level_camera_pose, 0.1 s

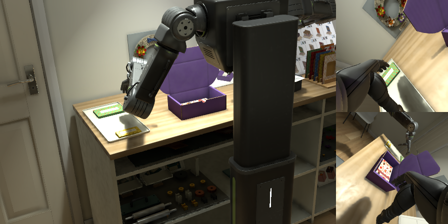R 294 595 1813, -4 98 17, -98 0 -20, 81, tips 13 -8 104, 18 86 105, 4 87 105, -11 87 102, -23 86 87. L -202 646 1678, -14 99 -2, 37 4 -93, 81, tips 13 23 96, 18 -101 97, 4 -102 98, -10 -102 95, -23 -97 79. Base. Camera 1597, -3 40 92, 100 7 0
R573649703496598517402500480081t500500500i500500500m500500500r500500500l500500500 L449661670486599498537504407081t500500500i500500500m500500500r500500500l500500500 B500500500

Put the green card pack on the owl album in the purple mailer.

R574649703t500501500i500501499 L435664678486599497542503409081m500500499r500500501l500499499
